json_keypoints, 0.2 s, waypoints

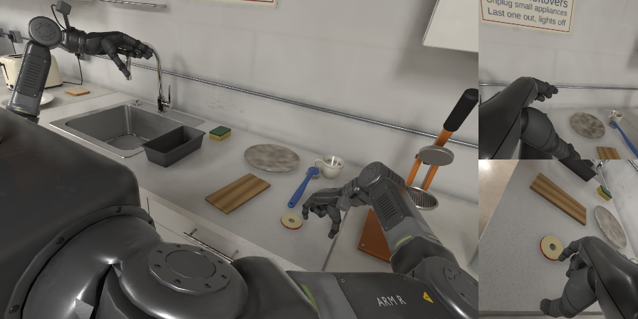R 556 -226 41, 0 0 -100, 34 94 0, 47, tips 15 4 124, 15 90 124, 6 44 74, -10 41 66, -21 39 59. L 502 363 383, 38 -71 -59, -91 -18 -37, 96, tips 15 12 123, 21 -106 124, 4 -106 125, -13 -107 122, -28 -104 102. Camera -62 -307 552, 76 42 -49, 52 -85 7
{"right": {"points": [555.8, -226.3, 161.1, 544.6, -258.0, 41.1, 567.5, -194.7, 41.1], "thumb": [15.4, 4.3, 123.7], "index": [15.1, 89.5, 124.5], "middle": [6.5, 43.7, 74.2], "ring": [-9.6, 40.5, 66.1], "little": [-21.5, 39.2, 59.3]}, "left": {"points": [456.0, 448.8, 454.1, 448.9, 353.3, 361.4, 554.5, 373.7, 404.8], "thumb": [15.0, 12.0, 123.1], "index": [21.1, -105.6, 124.2], "middle": [4.0, -106.2, 125.3], "ring": [-12.6, -106.9, 121.5], "little": [-28.1, -104.4, 102.2]}}

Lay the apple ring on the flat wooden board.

{"right": {"points": [558.1, -203.9, 159.0, 547.0, -235.7, 39.0, 569.9, -172.2, 39.0], "thumb": [15.4, 4.0, 123.7], "index": [15.3, 89.7, 124.2], "middle": [6.5, 43.7, 74.3], "ring": [-9.6, 40.6, 66.2], "little": [-21.2, 39.3, 59.7]}, "left": {"points": [455.9, 448.9, 454.1, 448.9, 353.4, 361.4, 554.4, 373.9, 404.9]}}
